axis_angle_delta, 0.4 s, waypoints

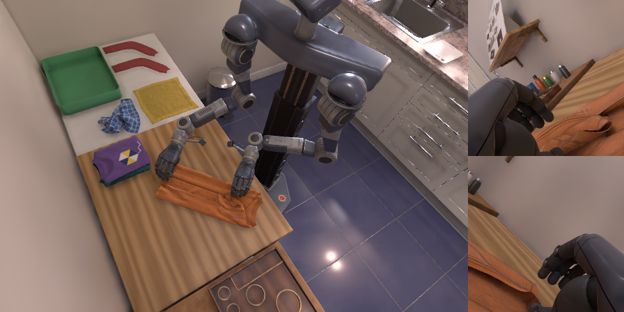R 491 -209 847, 62 23 -75, 70 26 67, 30, tips 15 24 124, 21 69 125, 4 70 125, -13 70 122, -27 72 109. L 360 52 856, 62 23 -75, -70 -26 -67, 32, tips 15 -23 124, 21 -70 125, 4 -70 125, -13 -71 121, -27 -73 109. Base. Camera 846 295 1945, -48 -27 -84, -62 78 10

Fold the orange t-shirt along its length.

right position: -5.0 -2.0 9.7; rotation: -0.34 0.94 0.00 25.2; gripper: 3.0; thumb: 0.1 0.0 0.0; index: 0.0 0.0 0.1; middle: 0.0 0.0 0.0; ring: 0.0 0.0 0.0; little: 0.0 0.0 0.0
left position: -5.5 0.1 9.0; rotation: -0.26 0.90 -0.36 27.3; gripper: 3.3; thumb: 0.0 0.0 0.0; index: 0.0 -0.1 0.0; middle: 0.0 -0.1 0.0; ring: 0.0 0.0 0.0; little: 0.0 0.0 0.0
